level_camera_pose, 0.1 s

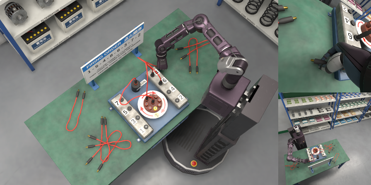R 176 1717 880, 1 96 30, 18 29 -94, 4, tips 13 26 104, 15 49 105, 5 38 53, -9 35 47, -18 35 43. Base. Camera 1744, 1 93 38, 100 -1 0
R544929470501596530518529406004t500500500i500500500m500500500r500500500l500500500 B500500500

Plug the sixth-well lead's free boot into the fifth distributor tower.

R544926470500596529519529406000t502518494i502482492r500501500
